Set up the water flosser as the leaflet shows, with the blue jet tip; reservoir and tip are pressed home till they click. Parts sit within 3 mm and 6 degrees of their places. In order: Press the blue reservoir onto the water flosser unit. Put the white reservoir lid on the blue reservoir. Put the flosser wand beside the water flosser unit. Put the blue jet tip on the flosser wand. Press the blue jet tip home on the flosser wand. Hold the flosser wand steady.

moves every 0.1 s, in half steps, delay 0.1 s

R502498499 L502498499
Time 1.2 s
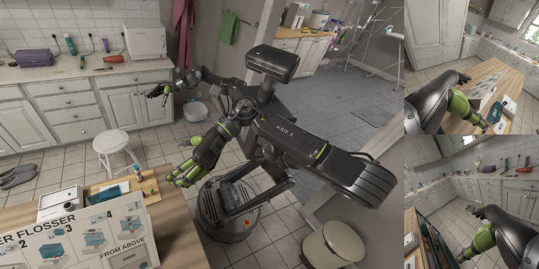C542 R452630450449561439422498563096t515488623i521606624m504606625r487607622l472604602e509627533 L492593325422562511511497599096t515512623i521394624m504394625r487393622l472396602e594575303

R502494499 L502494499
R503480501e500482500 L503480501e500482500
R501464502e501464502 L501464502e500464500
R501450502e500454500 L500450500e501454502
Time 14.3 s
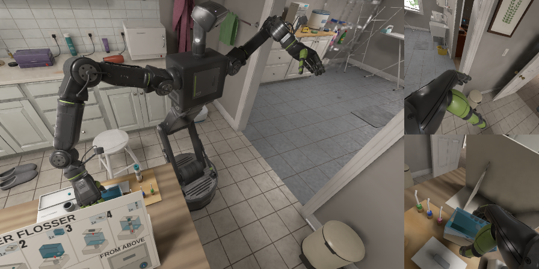C542 R421672334522597513550500414073t515503624i521591625m504591625r488591622l473594607e410568391 L627572438522562425405497470096t515512623i521394624m504394625r487393622l472396602e607554541

Rt500505500i500494500m500495500r500495500
Rt500505500i500494500m500495500r500495500
Ri500494500m500495500r500495500
Rt500504500i500500501m500495500r500495500
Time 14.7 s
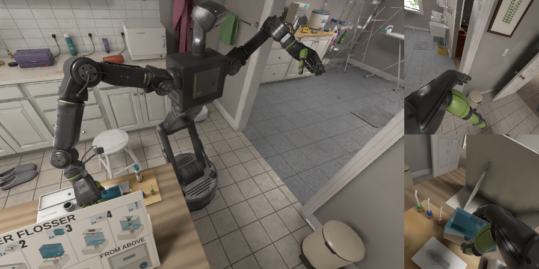C542 R421672334522597513550500414057t515511624i521582625m504583625r488584622l473594607e410568391 L627572438522562425405497470096t515512623i521394624m504394625r487393622l472396602e607554541

Rt500504500i500501500m500495500r500495500
Rt500499500i500499500m500499500r500494500
Rt501516498i500490499m500496499r500498500l500499500
Rt502534493i499482498m500492498r500496499l500498501
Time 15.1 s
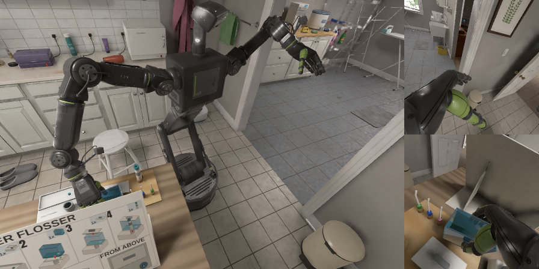C542 R421672334522597513550500414054t515511624i521580625m504580626r488579622l473594607e410568391 L627572438522562425405497470096t515512623i521394624m504394625r487393622l472396602e607554541

Rt504546486i499477495m500488497r500494499l500494502
R503488501t504544486l500493502
R500472500500504500500t503545485i500474494m501485497l500496501
R500460500498512501500i500473494r501493499
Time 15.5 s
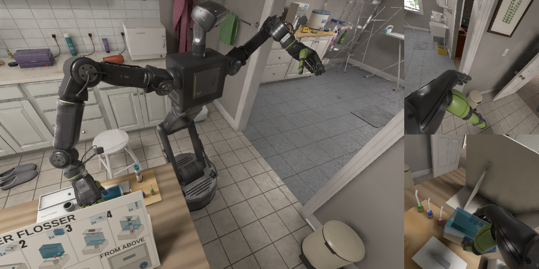C542 R421671334522597513550501414050t516515624i520580625m504580625r487579622l473588609e411567391 L627572438522562425405497470096t515512623i521394624m504394625r487393622l472396602e607554541

R499458503498522501500l500498500
R497462505500530500500
R497468503500534500500
R495472504500536500500
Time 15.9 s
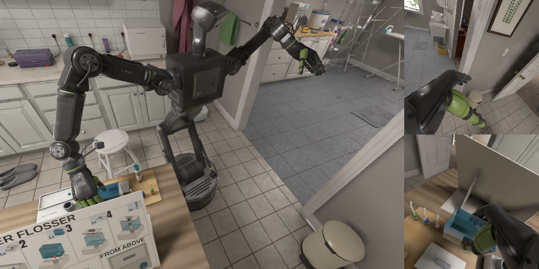C542 R421663334524597509534500406050t516515625i521579625m504579625r488579622l473585610e412558397 L627572438522562425405497470096t515512623i521394624m504394625r487393622l472396602e607554541

R495474504500536500500l500499500
R492474502500538500500
R492474502500538500500
R491474505500536500500
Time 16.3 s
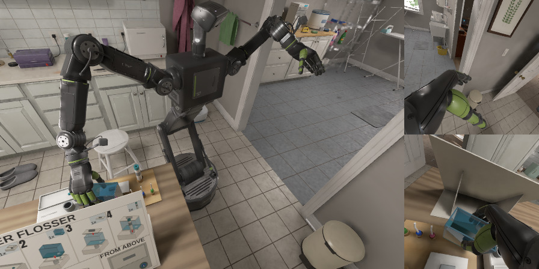C542 R420659334525597503510500400050t516515625i521579625m504579625r488579622l473584610e412554401 L627572438522562425405497470096t515512623i521394624m504394625r487393622l472396602e607554541

R489474506500536500500t501545484i500474494l500499500
R487476504500536500500
R487478504500536500500
R485480507500536500500
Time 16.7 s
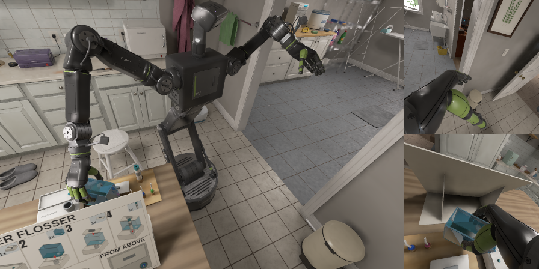C542 R417654334525597496482500402050t516515625i522579625m504579626r488579622l473583610e409551410 L627572438522562425405497470096t515512623i521394624m504394625r487393622l472396602e607554541

R485482507500536500500
R483482506500536500500
R482484504501536502500
R482484504499538503500
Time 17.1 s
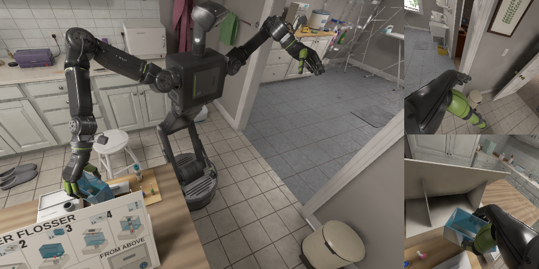C542 R413650335523597488453501412050t516515625i522579625m505579626r488579622l473583610e398558422 L627572439522562425405497470096t515512623i521394624m504394625r487393622l472396602e607554541

R482486504498538501500
R480490504500536500500
R480492504500536500500
R480492504500536500500
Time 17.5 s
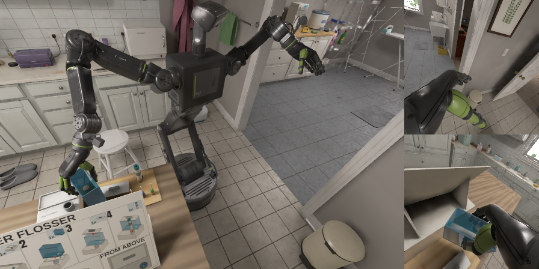C542 R409648335519597483433500426050t516515625i522579625m505579626r488579622l473583610e396560423 L627572439522562425405497470096t515512623i521394624m504394625r487393622l472396602e607554541

R480492504500536500500
R478494505500536500500
R480496504500536500500
R480496504500536500500
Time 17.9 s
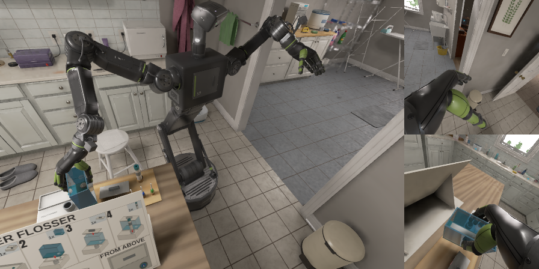C542 R404647336514597478415500447050t516515625i522579625m505579626r488579622l473583610e396561422 L627572439522562425405497470096t515512623i521394624m504394625r487393622l472396602e607554541

R480496504500538500500
R478498505500538500500
R480500502500536500500
R478500503500536500500
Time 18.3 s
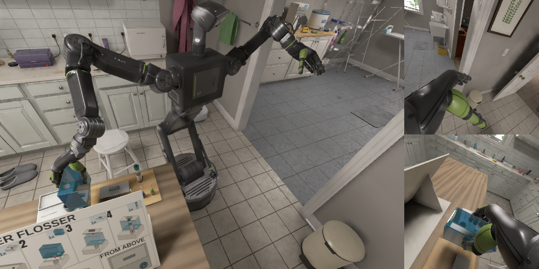C542 R399647336507597475404500472050t516515625i522579625m505579626r488579622l473583610e397562418 L627572439522562425405497470096t515512623i521394624m504394625r487393622l472396602e607554541

R480500504500536500500e498518480
R480500504500536500500
R480498502500536500500
R478500505500538500500
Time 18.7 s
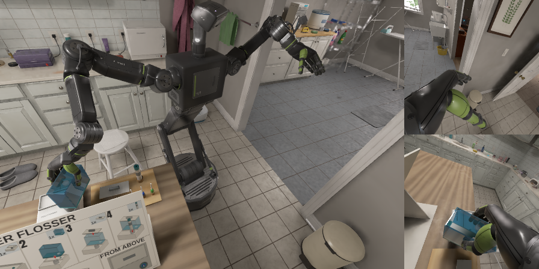C542 R393648337499597474400500503050t516515625i522579625m505579626r488579622l473583610e397566412 L627572439522562425405497470096t515512623i521394624m504394625r487393622l472396602e607553541

R480500504500538500500
R480500504500536500500
R480500502500536500500
R478500503500536500500
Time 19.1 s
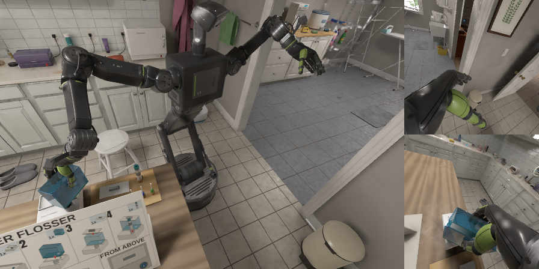C542 R389648337493597475404500527050t516515625i522579625m505579626r488579622l473583610e397569409 L627572438522562425405497470096t515512623i521394624m504394625r487393622l472396602e607554541

R478502505500536500500
R480502504500538500500
R480500502498538501500
R478502503498536501500t500545484r501494499l500499500
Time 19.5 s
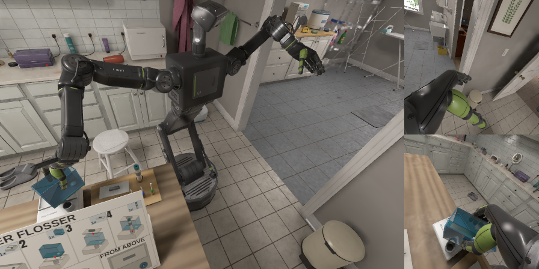C542 R384649338487597478415500552050t516515625i522579625m505579626r488579622l473583610e398574404 L627572438522562425405497470096t515512623i521394624m504394625r487393622l472396602e607554541

R480502502500536500500
R480504504500536500500
R480504504500536500500
R480506502500536500500
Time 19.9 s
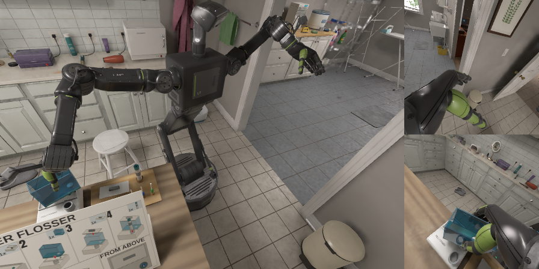C542 R378651338480597483435500576050t514515625i522579625m505580626r488580622l473582610e399582398 L627572438522562425405497470096t515512623i521394624m504394625r487393622l472396602e607554541

R478510503500532500500
R478516505498526501500
R485522505498518501500
R490520503500510500500t503545484l500499500
